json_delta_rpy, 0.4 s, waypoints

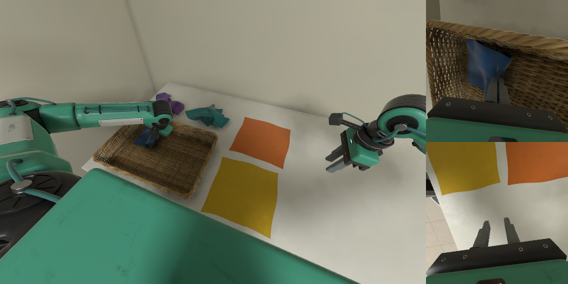R 489 -223 201, 0 11 -99, 100 0 0, 31. L 469 469 45, 0 44 -90, 3 -90 -44, 2. Base. Head 22 52. Camera 124 29 623, 57 23 -79, 38 -93 0

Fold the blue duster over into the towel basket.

{"right": {"position": {"x": 0.1, "y": -0.2, "z": -0.1}, "rotation": {"roll": 0.1, "pitch": 0.0, "yaw": 0.0}}, "left": {"position": {"x": -0.3, "y": -14.3, "z": -10.9}, "rotation": {"roll": 3.5, "pitch": 0.1, "yaw": 0.0}, "grip": 0.00}, "base": {"forward": -0.3, "left": 0.1, "turn_left": 0.0}}
